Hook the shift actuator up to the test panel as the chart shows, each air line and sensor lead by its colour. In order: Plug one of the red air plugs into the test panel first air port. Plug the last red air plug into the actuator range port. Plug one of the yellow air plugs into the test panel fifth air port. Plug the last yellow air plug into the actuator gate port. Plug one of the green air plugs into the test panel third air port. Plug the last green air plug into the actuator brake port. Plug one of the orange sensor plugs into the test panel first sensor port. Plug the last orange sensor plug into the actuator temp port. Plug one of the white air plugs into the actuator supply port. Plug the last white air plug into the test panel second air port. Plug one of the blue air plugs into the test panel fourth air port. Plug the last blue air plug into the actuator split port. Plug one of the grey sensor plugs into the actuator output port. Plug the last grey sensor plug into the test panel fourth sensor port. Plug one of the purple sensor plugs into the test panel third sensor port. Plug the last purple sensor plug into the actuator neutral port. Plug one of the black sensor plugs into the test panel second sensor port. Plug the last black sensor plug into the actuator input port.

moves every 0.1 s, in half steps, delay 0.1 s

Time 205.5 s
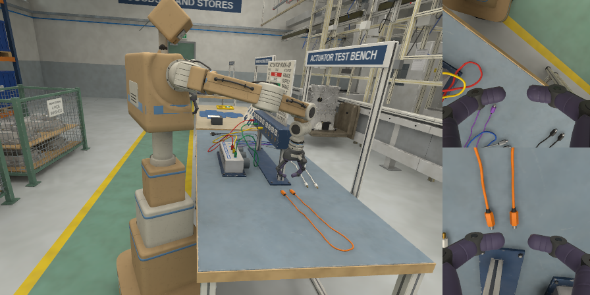C518 R581612496497599513402499480025t500480630i500520630e541521459 L453575651500600500427500569022t500519630i500481631e406494670

R497558522
R497544518500498498500
R495524510
hold
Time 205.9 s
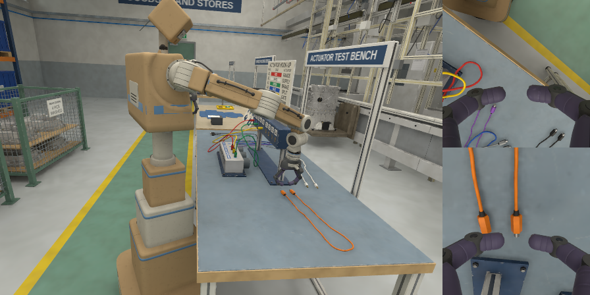C518 R581624500497599513402500479025t500479630i500521631e541528468 L453575651500600500427500569022t500519630i500481631e406494670

hold
hold
R498518500502496492500t500501500i500499500
R498536502505494484500t500503499i500496498
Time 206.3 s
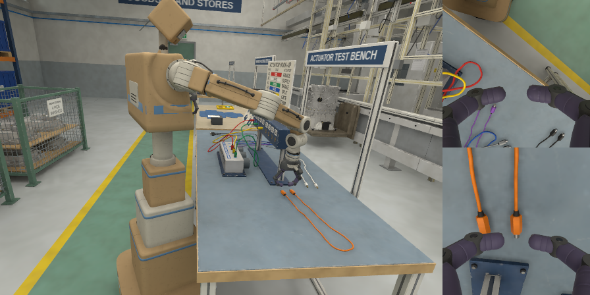C518 R581624500498599514402501478025t500479630i500521631e541528468 L453575651500600500427500569022t500519630i500481631e406494670

R496540502505494482500t500501500i500499500
R496534500505494486500t500502499i500497499
R496530500502496492500t500503499i500495498
R498522498t500499501i500500501
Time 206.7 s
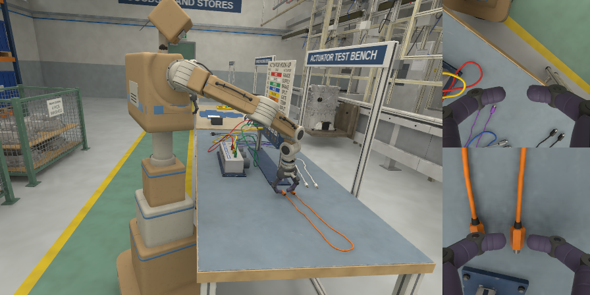C518 R581633501507598517404511474020t500482629i500518630e539533463 L453575651500600500427500569022t500519630i500481631e406494670

R498512500
Rt500498501
hold
Ri500503502
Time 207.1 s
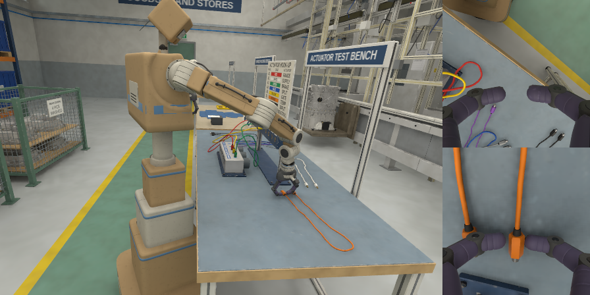C518 R581635501508598516404512474020t500481630i500517629e538535464 L453575651500600500427500569022t500519630i500481631e406494670

hold
Rt500506500i500497502
hold
Ri500497501
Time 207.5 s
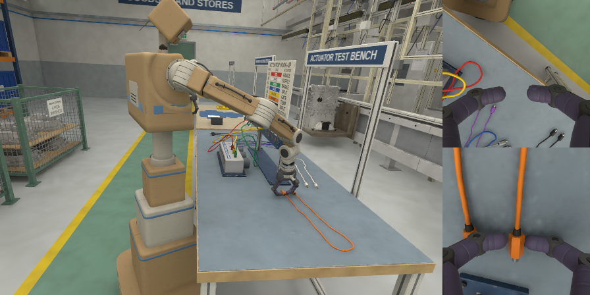C518 R581635501508598516404512474014t500485630i500515630e538535464 L453575651500600500427500569022t500519630i500481631e406494670

Rt500499500i500500501
Rt500502497i500494497
Rt500506495i500489494
Rt500509494i500486492
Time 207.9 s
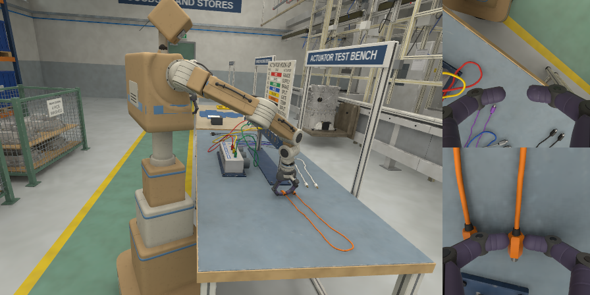C518 R581635501508598516404512474012t500485629i500513629e538535464 L453575651500600500427500569022t500519630i500481631e406494670

hold
Rt500509496i500487494
hold
Rt500509496
